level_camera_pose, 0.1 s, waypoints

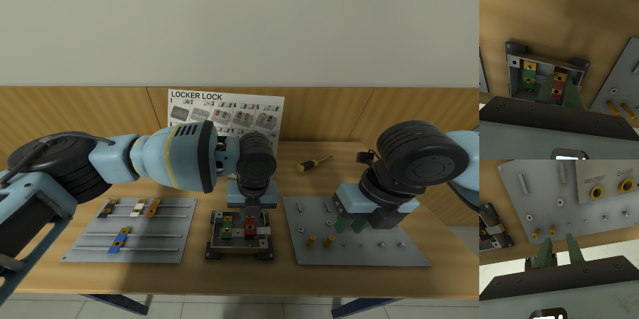R 242 343 175, 0 100 0, 100 0 1, 29. L 27 394 230, -1 100 0, 100 1 -1, 23. Base. Head 0 40. Camera 446, 0 64 77, 100 0 0
R560586294500600500600500501029 L507599308499600500600501499023 B500500500 E500500

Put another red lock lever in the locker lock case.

R560586294500600500600500502029 L507600308500600500600500499016 E502502
